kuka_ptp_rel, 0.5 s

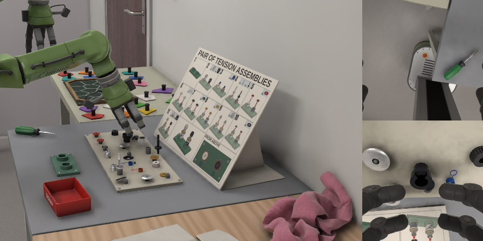R joints -19 -1 33 67 146 91 80, 585 -55 43, 40 2 -92, -4 100 0, 32, tips 18 -24 130, 18 24 131, -18 24 131, -18 -24 131. L joints 0 -55 96 75 111 158 -147, 369 198 201, 0 0 -100, 20 -98 0, 126, tips 18 74 147, 18 -74 147, -18 -74 147, -18 74 147. Torso joints 783. Base. Camera 261 -1535 587, 28 90 -32, 96 -29 2

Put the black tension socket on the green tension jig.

R: PTP_REL {A1 -0.05, A2 0.70, A3 -1.81, A4 -1.07, A5 1.03, A6 -2.79, A7 1.42}
R: GRIP(31.4)
